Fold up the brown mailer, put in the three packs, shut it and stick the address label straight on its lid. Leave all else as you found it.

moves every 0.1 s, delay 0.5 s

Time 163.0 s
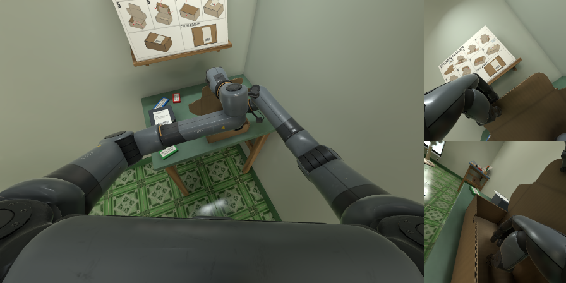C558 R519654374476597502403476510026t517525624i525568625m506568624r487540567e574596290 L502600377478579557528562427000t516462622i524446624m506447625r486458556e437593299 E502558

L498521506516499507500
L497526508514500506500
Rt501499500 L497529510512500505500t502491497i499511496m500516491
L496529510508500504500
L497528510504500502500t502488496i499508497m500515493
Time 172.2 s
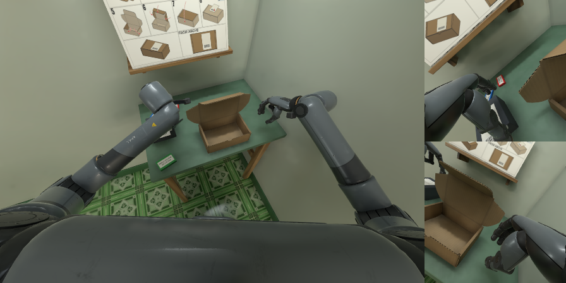C558 R559626361475597504459486590036t517520624i526573625m506573624r487540567e603602253 L453624365500600501527501404096t517510623i529398625m506397625r487460567e406601273 E502558

L495533539502503501500
L493537533502503500500
L491537527501503500500
L493523516
L498508505
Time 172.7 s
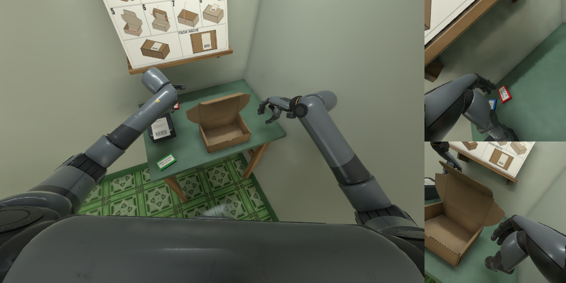C558 R558626361475597504459486590036t517520624i526573625m506573624r487540567e603602253 L448634391500600500522500402096t517510623i529398625m506397625r487460567e414595287 E502558

hold
hold
L497508513501501500500
L494517525
L496519520
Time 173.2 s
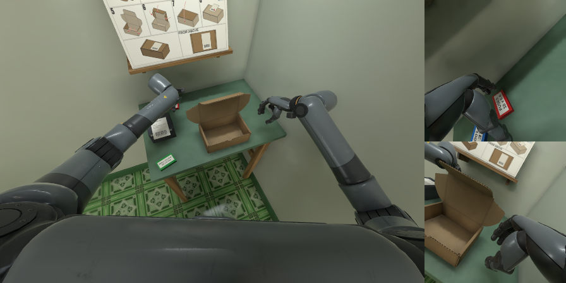C558 R559626361475597504459486590036t517520624i526573625m506573624r487540567e603602253 L444649405500600501518501402096t517510623i529398625m506397625r487460567e423593294 E502558

L499518507500500501500
L500511500
hold
hold
hold
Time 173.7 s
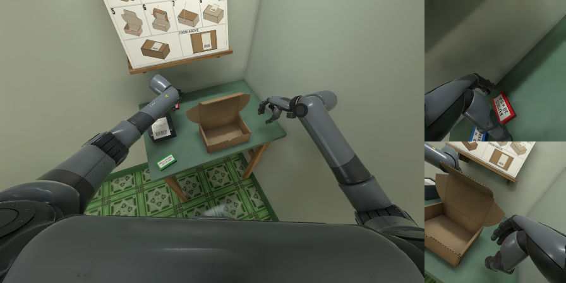C558 R559626361475597504459486590036t517520624i526573625m506573624r487540567e603602253 L443655411500600501517501401096t517510623i529398625m506397625r487460567e431589299 E502558

hold
hold
hold
L501500500
hold
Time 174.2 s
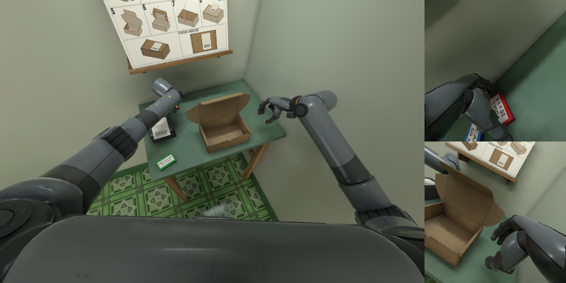C558 R559626361475597504459486590036t517520624i526573625m506573624r487540567e603602253 L443658412499600502517502401096t517510623i529398625m506397625r487460567e433589300 E502558

hold
hold
hold
L499500500
L499502500
